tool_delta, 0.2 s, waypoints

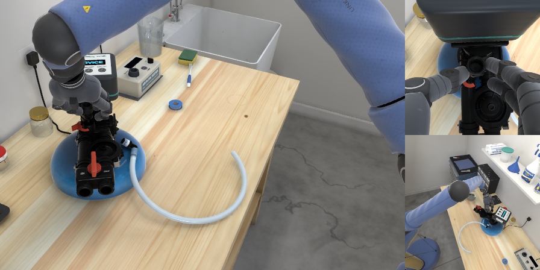R -260 605 848, -6 84 53, 99 1 11, 25, tips 0 -16 175, 15 27 183, -15 35 178. Camera 869, 4 62 79, 100 -7 0

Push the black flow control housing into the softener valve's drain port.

R498498511501499501486t500512495i500481495m500500500
